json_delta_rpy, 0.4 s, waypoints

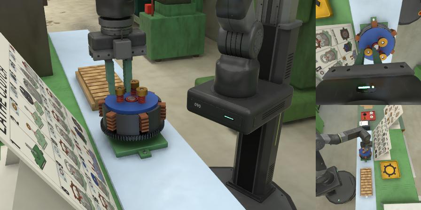R 594 42 138, 0 0 -100, -92 39 0, 23. Base. Camera 1024 594 429, -64 -64 -43, -71 70 0

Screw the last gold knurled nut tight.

{"arm": {"position": {"x": -0.2, "y": -0.2, "z": 2.5}, "rotation": {"roll": 0.0, "pitch": 0.1, "yaw": 0.0}, "grip": 0.31}, "base": {"forward": 0.1, "left": 0.0, "turn_left": 0.0}}
